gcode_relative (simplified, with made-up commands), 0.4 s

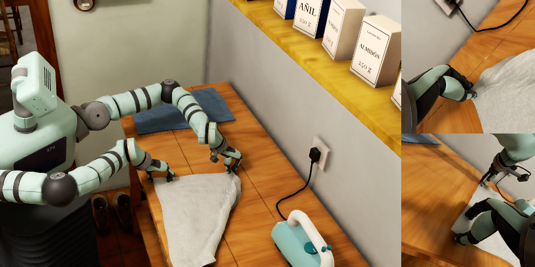R 367 299 873, -11 14 -98, 66 75 3, 46, tips 13 9 105, 18 67 105, 4 68 105. L 533 500 879, 0 -1 -100, -53 -85 1, 0, tips 12 -31 105, 19 -42 105, 1 -42 106. Camera 1198 -520 1924, -50 63 -59, 76 64 4

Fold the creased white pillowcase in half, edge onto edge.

T1 G91 G1 X3.5 Y4.6 Z0.1 A0.0 B0.0 C0.0 S14.7
T1 M100 (thumb) 1.3 19.3 -3.7
T1 M100 (index) 0.0 -13.4 -1.6
T1 M100 (middle) 0.1 -7.6 -0.8
T2 G91 G1 X0.2 Y0.5 Z-0.4
